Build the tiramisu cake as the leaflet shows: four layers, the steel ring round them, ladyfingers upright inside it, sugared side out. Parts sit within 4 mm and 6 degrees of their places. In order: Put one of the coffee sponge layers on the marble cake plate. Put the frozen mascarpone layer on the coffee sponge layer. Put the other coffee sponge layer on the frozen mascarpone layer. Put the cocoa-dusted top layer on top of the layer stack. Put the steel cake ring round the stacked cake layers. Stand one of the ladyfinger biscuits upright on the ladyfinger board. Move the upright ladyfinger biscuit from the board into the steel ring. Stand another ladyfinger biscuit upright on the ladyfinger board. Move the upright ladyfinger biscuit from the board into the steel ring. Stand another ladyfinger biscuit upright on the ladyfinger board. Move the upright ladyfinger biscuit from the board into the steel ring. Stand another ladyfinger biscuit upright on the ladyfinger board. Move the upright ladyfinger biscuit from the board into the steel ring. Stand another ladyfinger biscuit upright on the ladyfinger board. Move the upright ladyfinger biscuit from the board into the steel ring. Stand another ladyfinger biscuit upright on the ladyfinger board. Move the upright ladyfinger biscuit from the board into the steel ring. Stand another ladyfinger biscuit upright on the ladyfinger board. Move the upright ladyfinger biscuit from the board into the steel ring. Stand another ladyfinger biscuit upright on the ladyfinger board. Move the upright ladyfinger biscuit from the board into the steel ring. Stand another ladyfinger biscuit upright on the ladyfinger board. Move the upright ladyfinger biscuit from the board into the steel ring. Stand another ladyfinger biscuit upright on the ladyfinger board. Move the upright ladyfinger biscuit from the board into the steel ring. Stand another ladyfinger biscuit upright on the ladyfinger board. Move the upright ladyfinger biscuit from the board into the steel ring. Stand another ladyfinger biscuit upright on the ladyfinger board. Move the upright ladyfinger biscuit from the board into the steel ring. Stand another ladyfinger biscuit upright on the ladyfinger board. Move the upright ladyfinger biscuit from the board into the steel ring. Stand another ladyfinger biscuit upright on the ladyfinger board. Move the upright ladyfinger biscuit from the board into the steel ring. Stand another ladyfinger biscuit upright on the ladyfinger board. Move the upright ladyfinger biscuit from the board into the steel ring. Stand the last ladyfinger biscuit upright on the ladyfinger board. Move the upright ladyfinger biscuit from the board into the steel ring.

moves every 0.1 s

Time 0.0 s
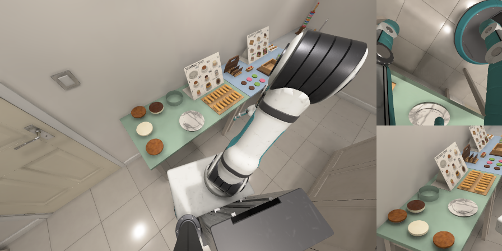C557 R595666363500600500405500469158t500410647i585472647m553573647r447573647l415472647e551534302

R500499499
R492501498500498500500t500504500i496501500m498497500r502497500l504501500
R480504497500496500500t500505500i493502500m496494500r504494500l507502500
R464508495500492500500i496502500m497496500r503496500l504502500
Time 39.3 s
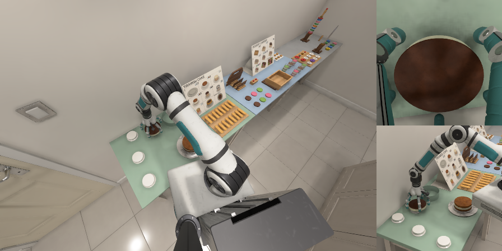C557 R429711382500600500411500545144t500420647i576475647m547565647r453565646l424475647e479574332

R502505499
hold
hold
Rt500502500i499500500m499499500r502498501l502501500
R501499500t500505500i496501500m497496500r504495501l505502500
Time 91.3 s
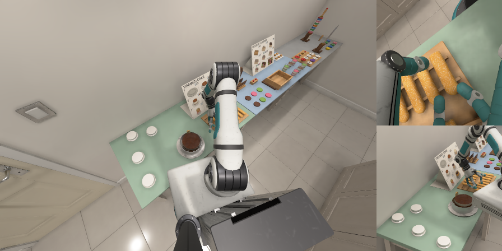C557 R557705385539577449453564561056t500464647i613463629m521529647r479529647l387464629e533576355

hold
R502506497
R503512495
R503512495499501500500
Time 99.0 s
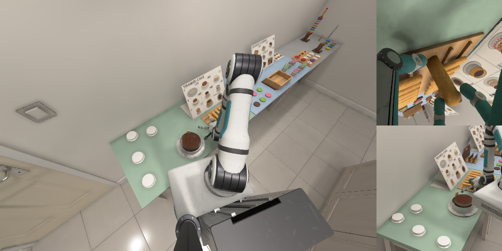C557 R549707387509568573514427567066t500459647i613464629m524533647r476533647l387463629e545563346

R502489505479500505500
R502488506477501504500
R502489507475501502500
R501490508474500502500t500501500m499499500r501499500
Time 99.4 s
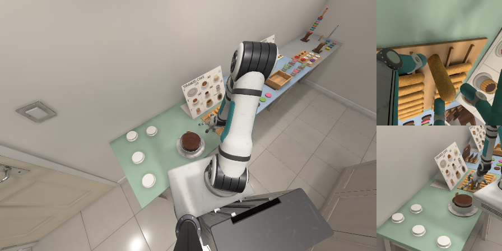C557 R550703389505588547518453587067t500459647i613464629m524533647r476534647l387463629e542550334

R501491509474500500500t500504500m497496500r503496500
R503492511473500497500t500508500m495494500r505493500
R502494511474500496500t500510500m494492500r506491500
R500495509480500496500t500505500m497496500r503495500
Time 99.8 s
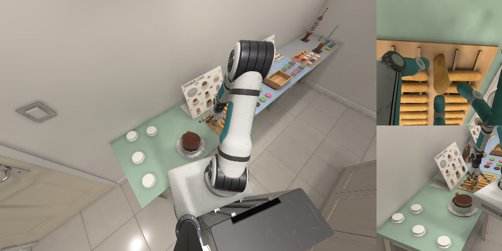C557 R551700392508599510517489598052t500466647i613464629m520528647r480528647l387463629e540551335

R500497505487501497500t500505500m497495500r503495500
Rt500505500m497495500r504495500
Rt500505500m497496500
Rt500505500m496495500r504495500
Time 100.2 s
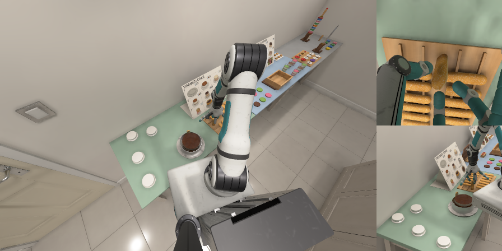C557 R551700393510599498518500598040t500472647i613464629m517523647r484522647l387463629e539553337

Rt500505500m496495500r504495500
Rt500505500m496495500r504495500
Rt500505500m496495500r504495500
Rt500505500m496495499r504494499
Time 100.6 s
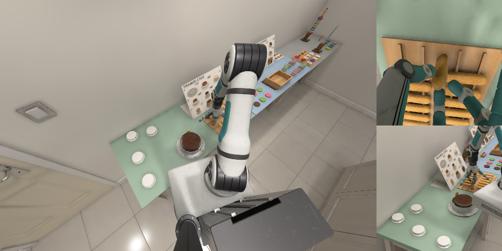C557 R551700393510599498518500598026t500479647i613464629m512517647r489516647l387463629e539553337

Rt500505500m496495499r504494499
Rt500505500m497495500r504495500
Rt500505500m497496500r503495500
Rt500505500m497496500r503495500
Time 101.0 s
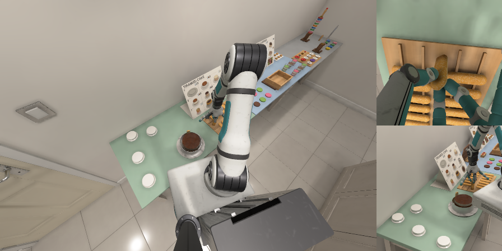C557 R551700393510599498518500598013t500485647i613464629m508512647r493511647l387463629e539553337

Rt500501499m496495499r501498499
Rt500503498i500500501m498497498r502497497
Rt500507496i497501503m497496497r504494496l502501502
Rt500511494i494502505m496494495r506493495l506502505
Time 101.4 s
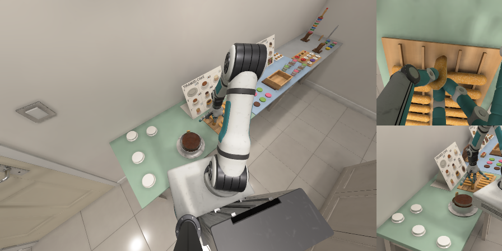C557 R551700393510599498518500598010t500485647i612464630m507510647r493509647l387463629e539553337

R500496499i494502505l507503507
R498489497500502500500i494502505l506502505
R494482492501509500500t500509495i494502505r505492495l506502505
R488477483502520501500i494502504l506502505
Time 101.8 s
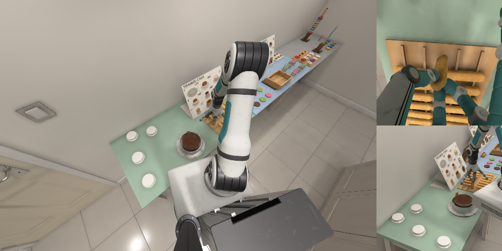C557 R549696392510599498524499597009t500486646i605466636m507510646r494509647l395466636e538550334

R482475476502529502500i494502504l506502504
R478476472502535502500i493502504
R477477470502537503500i493502504
R476477470502537503500i493502504l504501502
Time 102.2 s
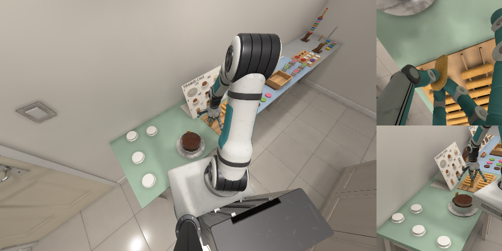C557 R540686381506600498567497574009t500486646i597469641m507510646r494509647l401468640e535541322

R475477472502537503500i494502503r504492495l505502503
R473477474501538503500i495502503l506502503
R471476477500537503500
R469476481500537503500i498501501l504501502
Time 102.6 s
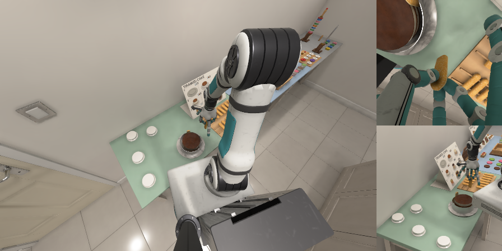C557 R528676370502600499596499527009t500486646i591471644m507510646r494509647l407470644e531534307

R467476484499537504500l504501502
R465476488498536504500
R463477492498536504500
R462478496497536504500
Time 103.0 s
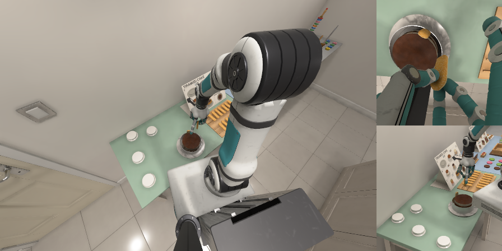C557 R513666365496600498596503472009t500486646i589471645m507510646r494509647l411471645e529530296

R461484498496535504500
R460497498495535504500
R465515499495531503500
R475535499497523501500
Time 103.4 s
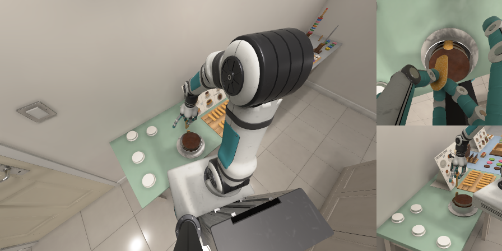C557 R495664364490599495570504429009t500486646i589471645m507510646r494509647l411471645e526531298

R485543500499515500500
R493537500500507499500
R498524499
R501510499
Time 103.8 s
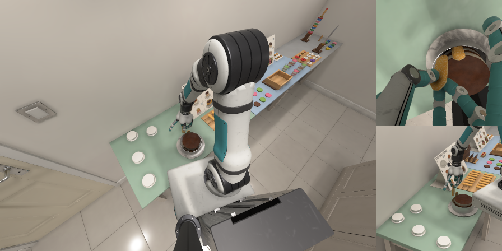C557 R491680364491599495560502420009t500486646i589471645m507510646r494509647l411471645e520536310

R502501499
hold
hold
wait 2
R502499499
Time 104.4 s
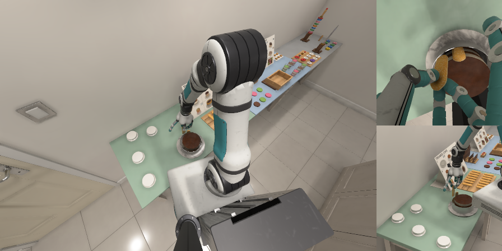C557 R491680364491599496560502420009t500486646i589471645m507510646r494509647l411471645e519536310

hold
R502499500
hold
hold
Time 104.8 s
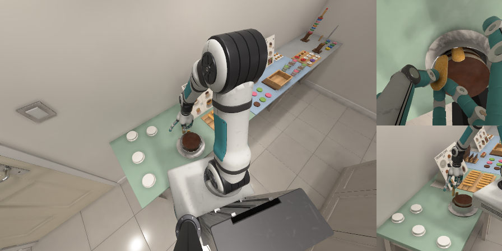C557 R491680364490599496560502420009t500486646i589471645m507510646r494509647l411471645e520536311

R503502499499499501500
R506505499499498501500
R506508498499498501500
R504510497
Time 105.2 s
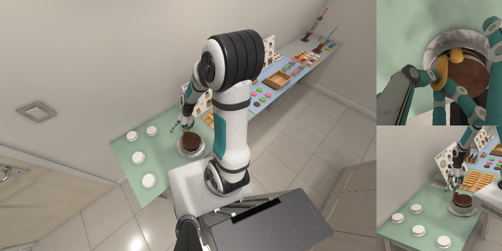C557 R493683364489599494562502421009t500486646i589471645m507510646r494509647l411471645e520537313

R503513498
R502514499
R502515499502500501500m495495496r503492496
R502515499503500502500
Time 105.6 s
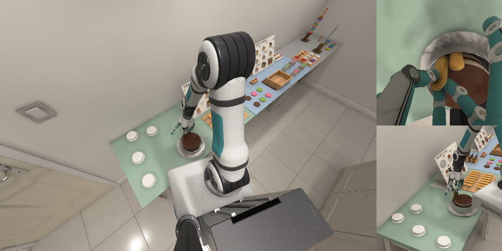C557 R493690363489599495562503421009t500486646i589471645m507510646r493509647l411471645e518540317

R502516499
R502516499
R502513500500500499500
R501509500499500499500
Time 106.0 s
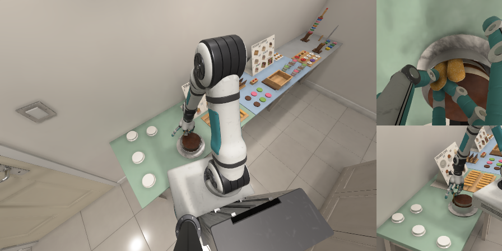C557 R493696363489599496562504421009t500486646i589471645m507510646r493509647l411471645e516543322

R501506500
R501504499499500500500t500507497m497496498r503494497
Rt500502499m499499499r501498499
Rt500499500m500501500r500501500
Rm500501500
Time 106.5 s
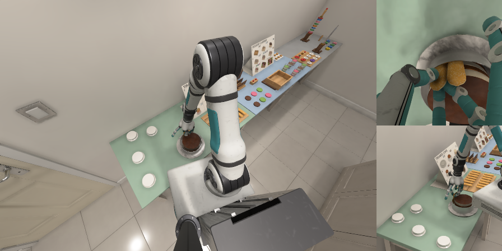C557 R493698363489599494562502421011t500485647i589471645m507511646r493510647l411471645e516544325

Rt500499500m501501500r499501500
hold
Rt500497500m502502500r498502500
Rt500493499i508497496m504505500r495507499l492497496
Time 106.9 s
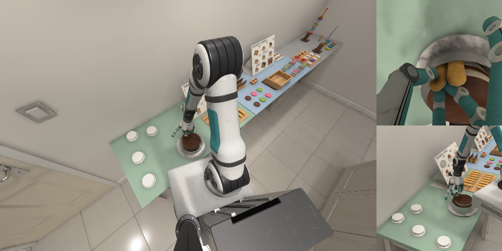C557 R493698363489599494562502421015t500483647i590471645m508512646r491511647l411471645e516544325

Rt500495499i513496493r496506499l487496492
Rt500498500i513496492l482494488
Ri513496491l485495490
Ri511496491l490497492
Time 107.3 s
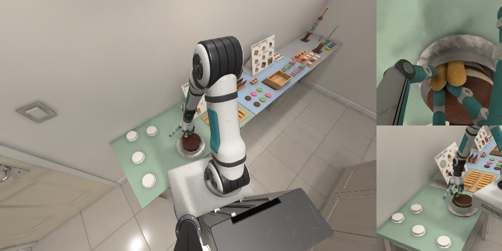C557 R493698363489599494562502421025t500479647i606466635m511516646r488516646l391465633e516544325

Ri508497493l494498495
Ri505498496l497499497
hold
R501497500t500498500m502502500r499502500
